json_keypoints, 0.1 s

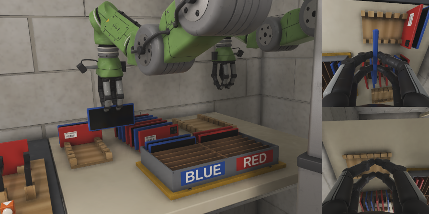R 471 -334 171, 0 0 -100, -98 22 0, 0, tips 18 -7 146, 18 6 146, -18 7 146, -18 -6 146. L 502 147 159, 12 -3 -99, 97 -23 12, 4, tips 18 10 146, 18 -11 146, -18 -10 145, -18 10 145. Base. Camera -255 531 317, 78 -59 -20, -61 -79 -4
{"right": {"points": [471.8, -334.0, 291.4, 481.2, -335.9, 171.3, 461.7, -331.5, 171.4], "thumb": [18.3, -7.4, 145.5], "index": [18.4, 5.6, 146.1], "middle": [-18.4, 6.7, 145.7], "ring": [-18.4, -6.2, 145.5]}, "left": {"points": [488.4, 150.4, 278.4, 513.9, 144.4, 160.7, 490.6, 150.0, 157.8], "thumb": [18.4, 9.6, 145.8], "index": [18.4, -10.5, 145.7], "middle": [-18.4, -10.3, 145.3], "ring": [-18.4, 9.9, 145.4]}, "base": [0.0, 0.0, 0.000]}

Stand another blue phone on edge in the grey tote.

{"right": {"points": [471.7, -333.9, 291.4, 481.3, -335.8, 171.4, 461.7, -331.4, 171.5], "thumb": [18.3, -4.7, 144.4], "index": [18.4, 2.2, 144.9], "middle": [-18.4, 3.6, 144.3], "ring": [-18.4, -2.3, 144.2]}, "left": {"points": [438.3, 130.8, 277.1, 458.7, 125.5, 158.6, 439.3, 130.0, 156.7], "thumb": [18.4, -11.7, 133.9], "index": [18.4, 19.4, 127.8], "middle": [-18.4, 18.3, 128.2], "ring": [-18.4, -18.4, 128.9]}, "base": [0.2, 0.0, 0.000]}
